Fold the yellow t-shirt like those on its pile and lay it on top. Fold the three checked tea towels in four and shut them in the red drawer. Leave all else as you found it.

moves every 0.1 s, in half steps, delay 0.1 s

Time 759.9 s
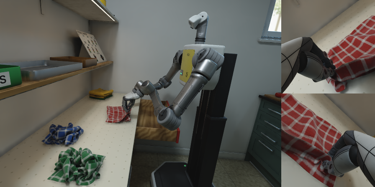C515 R475625582497600500401497488000t518548631i519562635m506558634r489555631e567574645 L480608521487599500599513503000t517457634i526447635m509442636r489449632e542587442

R504486498499502503500t503527485 Lt505461479
R501470497501504506500t503527485m499489494 Lt505461479
R499454498500504509500t503527485r500499500 L503496497t505461479
R499444498499504512500t503527485 L503492497t505461479
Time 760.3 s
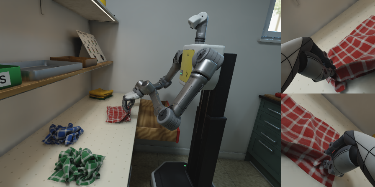C515 R475623582495600500401494490000t519549631i528560635m507560635r489555631e568574645 L480608521487599500599513503000t517457634i526447635m509442636r489449632e542587442

R499440498500506513500t503527486m500489495 L502492499t505461479
R497436499501506513500t503527486i493479491 L500486500500500504500t505461479
R496436502501504511500t503527486 L496478500500502509500t505461479
R494436507499504512500t503527485m499488495r500499500e491482515 L488466499501504511500t505461479
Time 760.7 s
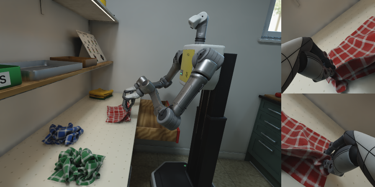C515 R474610582485599499401485494000t519550631i529560635m506560635r489554631e569573646 L480606521485599500599515503000t517457634i526447635m509442636r489449632e542587442

R494438511499502512500t503528484m499487494e492480517 L482454499501504511500t505461479
R495440513501502511500t503528485r500498500e494482516 L478448501501502511500t505461479
R495448513500502509500t503528485m500488494 L476446500501502511500t505461479
R495456513501502508500t503528484 L478450499500502509500t505461479
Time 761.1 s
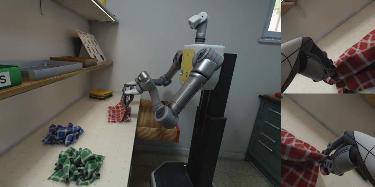C515 R472597585477597499403477496000t519551631i532557635m505558635r489553631e568570650 L476598521478597500597522501000t517457634i526447635m509442636r489449632e538584442

R498466510501502506500t503528484m501487494 L484460499499502507500t505461479e475480503
R500478504t503528484 L491474500t505461479
Rt503528484i489481491 L497486499t505461479
R502496499501500502500t503528484 L502496499501500502500t505461479
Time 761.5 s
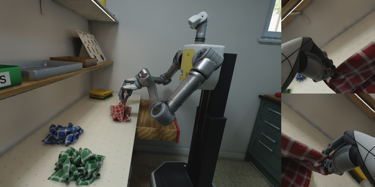C515 R470590587473596499404473497000t519551631i532558635m507558636r489552631e568567652 L471589521473596500596527499000t517457634i526447635m509442636r489449632e533581442

R502498499t503528484i490480491 Lt505461479
Rt503528484 Lt505461479
Rt503528484i492477489 L501498497t505461479
Rt503528484i496473488 Lt505461479
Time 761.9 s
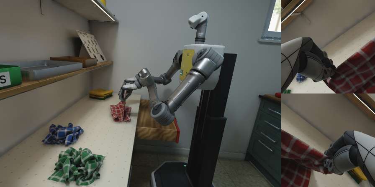C515 R470589587473596500404473497000t519551631i525563637m507558636r489552631e568567652 L471589521472596500596528499000t517457634i526447635m509442636r489449632e533581443

Rt503528483r500499500 Lt505461479
R501496497t503528484 L501498497t505461479
R495486494t503528484 L495488494t505461479
R488472488499498503500t503528484 L487474486499498503500t505461479
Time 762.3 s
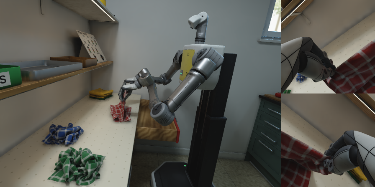C515 R470589587473596500404473497000t519551631i526562637m507558636r489552631e568567652 L471589521472596500596528499000t517457634i526447635m509442636r489449632e533581443

R479458483498498505500t503528484 L477458479501498506500t505461479
R473448479499498507500t503528484 L473448475501498506500t505461479
R471438476500496509500t503528484 L470440472501498506500t505461479e472472486
R469434475500496509500t503528484 L469438470500496509500t505461479e468468484
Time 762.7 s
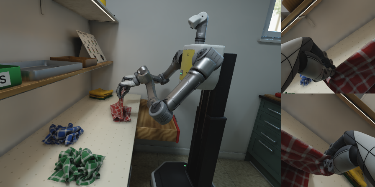C515 R465581584470595498405470496000t519551631i526562637m507558636r489551631e561566650 L466581518469595500595531501000t517457634i526447635m509442636r489449632e530578441

R469432475500496509500t503528484 L470434468500496509500t505461479
R471432474499496507500t503528484 L473434469500498509500t505461479
R471430476499496507500t503528484e440474490 L474432468499498507500t505461479
R471430476501498506500t503528484e440472488 L476432467499498507500t505461479
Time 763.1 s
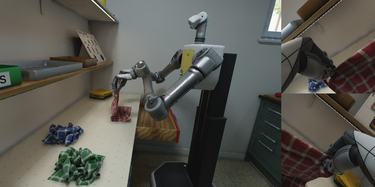C515 R458567579464593497407464493000t519551631i526562637m507558636r489551631e549563648 L459567512464593499593536502000t517457634i526447635m509442636r489449632e524571438

R471430476501500506500t503528484e438472484 L478432466501498506500t505461479
R472430473499500507500t503528484 L478430466501500506500t505461479
R473430475499498507500t503528484 L480432465499500507500t505461479
R472428478499498507500t503528484 L480430465499498507500t505461479e476460480
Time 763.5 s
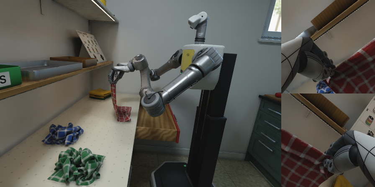C515 R451553573460591496409460492000t519551631i526562637m507558636r489551631e536557645 L453552505460592499592540503000t517456634i526447635m509442636r489449632e518564435

R474428477t503528484 L482430464499498507500t505461479e476458480
R474428477500500504500t503528484 L483430464t505461479e478460481
R477434479501500506500t503528484 L487436466500500504500t505461479
R482442484501500506500t503528484 L490444469498500505500t505462479
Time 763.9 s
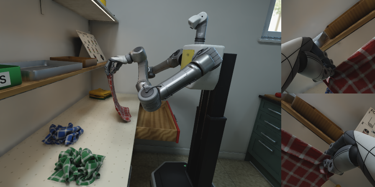C515 R445538568457590495411456491000t519551631i526562637m507558636r489551631e523550640 L449538499456590499590544504000t517456634i526447635m509442636r489449632e513556432

R488456488500500504500t503528484 L496458476498498505500t505461479
R491468495t503528484 L498470481t505462479
R496484500499500503500t503528484 L500484487t505462479
Rt503528484 Lt505462479
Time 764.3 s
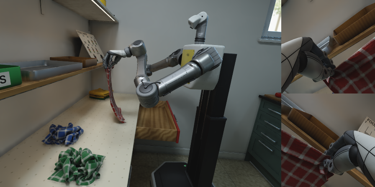C515 R442528564454589495412454490000t519551631i526562637m507558636r489551631e517545636 L446528495453588499588547504000t517456634i526447635m509442636r489449632e511551431

Rt503528484 Lt505462479
Rt503528484 Lt505462479
Rt503528484 Lt505462479
Rt503528484 Lt505462479 B497499499
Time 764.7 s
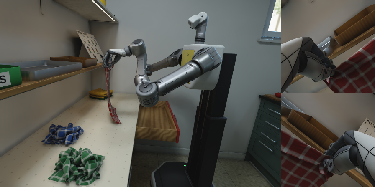C515 R441527564453588494412453490000t519551631i526562637m507558636r489551631e517545636 L446527495453588498588547504000t517456634i526447635m509442636r489449632e511550431

Rt503528484 Lt505462479 B488497497
Rt503528484 Lt505462479 B476493494
Rt503528484 Lt505462479 B464490491
Rt503528484 Lt505462479 B454487489
